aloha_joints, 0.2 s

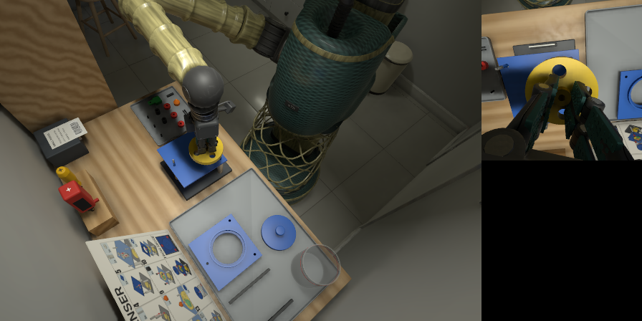R joints 124 40 80 112 119 92 -71, 614 -84 205, 0 0 -100, 62 79 0, 20. Torso joints 472. Camera 916 192 879, -42 -22 -88, -60 80 9
[2.167, 0.690, 1.399, 1.954, 2.072, 1.603, -1.246, 0.18, 0.472]

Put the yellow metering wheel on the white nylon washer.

[2.166, 0.750, 1.381, 1.971, 2.052, 1.618, -1.288, 0.00, 0.472]
